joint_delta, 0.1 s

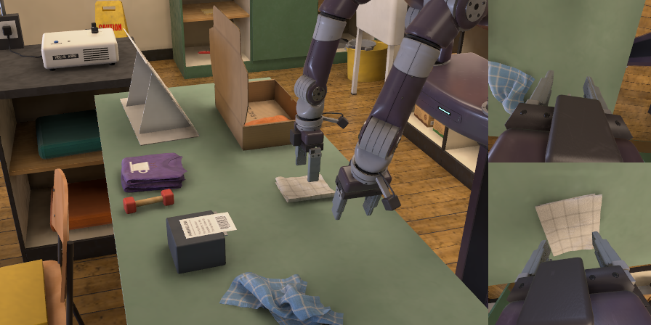R joints -14 38 40 84 -1 18 15, 426 -95 69, 0 0 -100, 1 -100 0, 84. L joints 18 33 35 85 34 39 -138, 443 232 142, 1 -37 -93, -100 1 -1, 60. Torso joints 812. Base. Camera 917 1208 815, -21 -86 -47, -97 24 -1

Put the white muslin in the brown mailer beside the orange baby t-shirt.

R501527503482499488501500 B500500500
